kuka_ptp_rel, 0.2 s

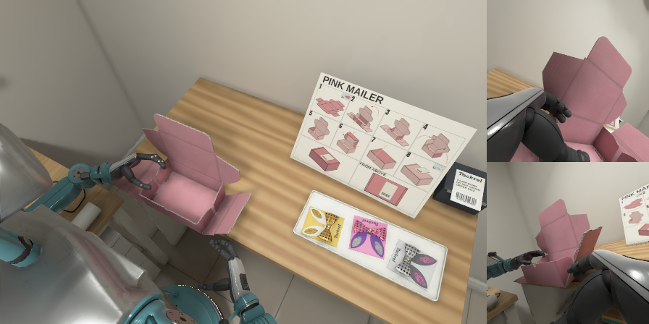R joints 27 78 -87 125 51 32 45, 262 -138 42, -8 92 -39, 95 19 26, 96, tips 15 -12 123, 21 103 125, 4 106 125. L joints -10 28 0 117 104 -40 -2, 402 144 88, 4 -98 -20, -99 -1 -15, 63, tips 15 -8 125, 21 -85 126, 4 -86 125. Torso joints 262. Base. Camera 141 -369 873, 46 31 -83, 49 -87 -6

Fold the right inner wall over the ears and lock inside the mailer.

R: PTP_REL {A1 -0.38, A2 -1.88, A3 2.38, A4 -1.87, A5 4.15, A6 0.29, A7 -3.91}
L: GRIP(66.6)
